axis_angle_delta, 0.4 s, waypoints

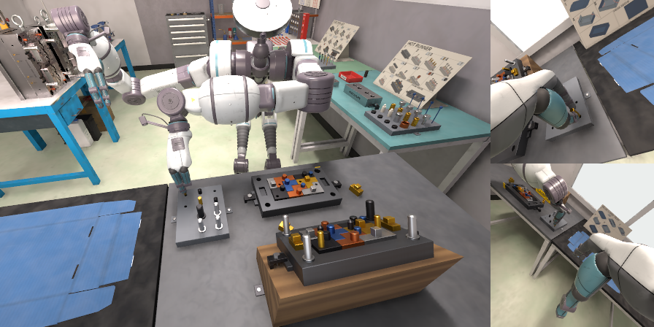R 480 -596 249, 1 0 -100, 90 44 1, 119, tips 21 -14 152, 30 130 154, 6 130 155. L 779 -269 72, 4 1 -100, -95 -30 -4, 0, tips 21 -45 153, 24 -72 155, 9 -54 81. Base. Camera 1270 -65 573, -77 -1 -64, 0 100 -1

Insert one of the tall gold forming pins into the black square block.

right position: 0.0 0.0 0.0; thumb: 0.0 0.0 0.0; index: 0.0 0.0 0.0
left position: 0.0 0.0 1.0; rotation: 1.00 0.07 -0.05 0.1; thumb: 0.1 -0.9 -0.3; index: 0.2 1.0 -0.3; middle: 0.0 -0.1 -0.2
base: 0.0 0.0 0.0
